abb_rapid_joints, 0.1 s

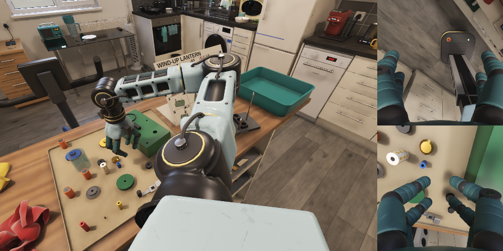R joints 71 106 -79 118 -89 80 -50, 330 -470 97, 1 -1 -100, -46 -89 0, 26, tips 19 -21 131, 19 21 131, -19 21 131, -19 -21 131. L joints 126 68 -94 129 -61 103 -26, 328 227 281, 0 0 -100, 0 -100 0, 112, tips 19 66 131, 19 -66 131, -19 -66 131, -19 66 131. Torso joints 737. Base. Head -83 41. Camera 62 -84 565, 9 -75 -66, -99 -12 0
T_ROB_R: MoveAbsJ [70.7,105.7,-78.9,118.1,-89.5,80.4,-49.8], vmax, fine, tool0;
T_ROB_R: g_MoveTo 25.5;
T_ROB_R: Set_thumb [18.5,-20.9,131.2];
T_ROB_R: Set_index [18.6,20.9,131.0];
T_ROB_R: Set_middle [-18.6,21.1,130.7];
T_ROB_R: Set_ring [-18.6,-20.7,130.7];
T_ROB_L: MoveAbsJ [125.5,68.0,-94.3,129.1,-61.2,103.4,-25.9], vmax, fine, tool0;
T_ROB_L: g_MoveTo 111.7;
T_ROB_L: Set_thumb [18.6,66.1,131.0];
T_ROB_L: Set_index [18.6,-66.1,131.0];
T_ROB_L: Set_middle [-18.6,-66.1,131.0];
T_ROB_L: Set_ring [-18.6,66.1,131.0];
Set_torso [736.6];
Set_base [0.0,0.0,0.0];
Set_head [-83.0,41.2];

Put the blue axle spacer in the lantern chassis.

T_ROB_R: MoveAbsJ [67.6,98.9,-80.7,115.4,-92.3,76.8,-65.8], vmax, fine, tool0;
T_ROB_R: g_MoveTo 26.0;
T_ROB_R: Set_thumb [18.5,-21.0,131.3];
T_ROB_R: Set_index [18.6,21.2,131.1];
T_ROB_R: Set_middle [-18.6,21.2,130.6];
T_ROB_R: Set_ring [-18.6,-20.4,130.7];
Set_base [-0.2,-0.1,0.0];
